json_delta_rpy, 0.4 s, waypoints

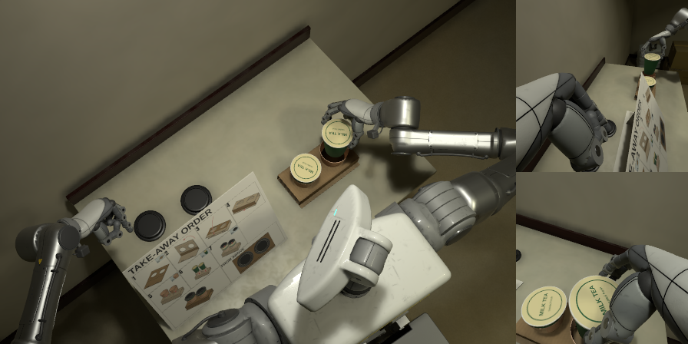R 442 -303 213, -3 39 -92, 100 8 -1, 81, tips 11 3 134, 26 102 135, 7 99 135, -11 47 61. L 467 312 374, -37 -34 -86, -67 74 0, 0, tips 22 -47 87, 19 -51 134, 6 -47 80, -11 -43 71. Base. Camera -34 228 1785, 30 -17 -94, -54 -84 -2

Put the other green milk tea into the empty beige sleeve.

{"right": {"position": {"x": -0.1, "y": -1.1, "z": -44.5}, "rotation": {"roll": 1.2, "pitch": -0.2, "yaw": 0.0}, "grip": 0.64, "thumb": {"thumb_x": 0.1, "thumb_y": 12.4, "thumb_z": 0.0}, "index": {"index_x": -0.1, "index_y": -7.7, "index_z": 0.3}, "middle": {"middle_x": 0.2, "middle_y": -4.9, "middle_z": -0.6}, "ring": {"ring_x": 0.0, "ring_y": -0.5, "ring_z": -0.1}}, "left": {"position": {"x": -0.3, "y": 0.0, "z": 0.1}, "rotation": {"roll": -0.1, "pitch": 0.0, "yaw": 0.0}, "thumb": {"thumb_x": 0.1, "thumb_y": -0.1, "thumb_z": -0.4}, "index": {"index_x": -0.3, "index_y": -0.8, "index_z": 1.2}, "middle": {"middle_x": 0.0, "middle_y": 0.0, "middle_z": -0.1}, "ring": {"ring_x": 0.0, "ring_y": 0.0, "ring_z": 0.2}}, "base": {"forward": -0.1, "left": -0.1, "turn_left": 0.0}}
